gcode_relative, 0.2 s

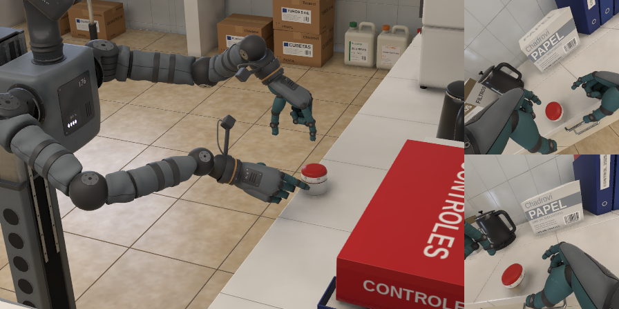R 610 100 68, 26 80 -54, 96 -29 3, 55, tips 15 -1 125, 15 94 125, 6 44 74, -10 40 66, -21 39 59. L 588 192 145, 0 0 -100, -100 -1 0, 54, tips 15 0 125, 15 -94 125, 6 -44 74, -10 -40 66, -21 -39 59. Camera 1196 -1332 952, -40 79 -46, 90 43 -5

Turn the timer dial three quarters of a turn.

M2
